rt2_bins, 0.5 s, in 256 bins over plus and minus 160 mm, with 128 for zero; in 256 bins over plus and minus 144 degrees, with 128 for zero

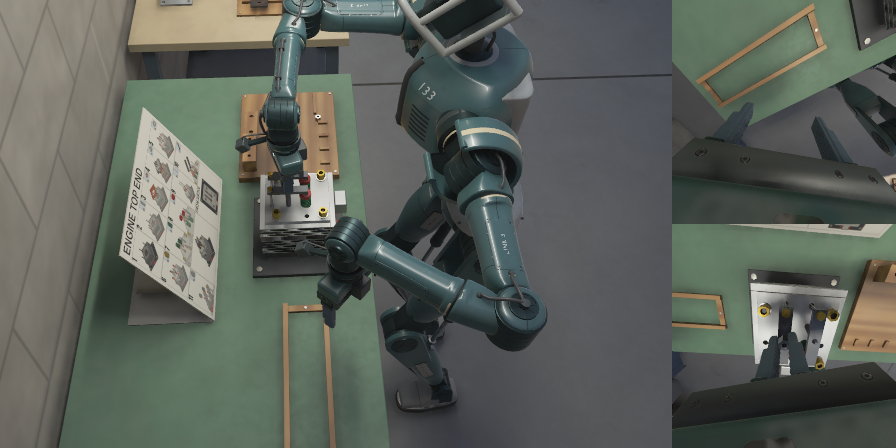R 407 73 198, 0 0 -100, 29 -96 0, 13. L 300 395 212, 0 -1 -100, -66 -75 1, 82. Base. Camera 367 1119 1382, -4 -62 -79, -100 6 1

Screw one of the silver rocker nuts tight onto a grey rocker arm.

0 127 127 128 128 128 73 238 128 128 128 128 128 128 65 128 128 128
